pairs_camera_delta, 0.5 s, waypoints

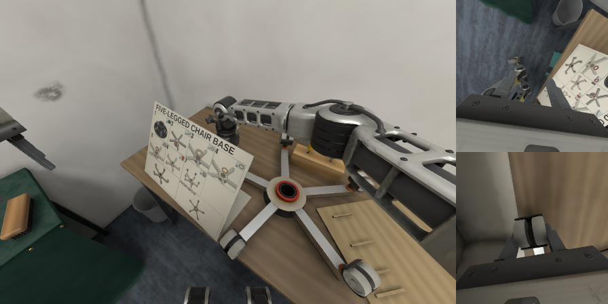R -7 19 602, 0 71 70, 51 -60 61, 49. L -362 46 266, 1 70 71, 40 -66 64, 62. Base. Head 0 46. Camera 531, 0 -69 -72

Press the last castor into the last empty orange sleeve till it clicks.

R: position x=-1 y=+10 z=+10 rotation rx=-0.2 ry=+0.1 rz=-0.2 grip=-10 | L: position x=-1 y=+0 z=+0 | base forward=+0 left=+0 turn_left=+0.0
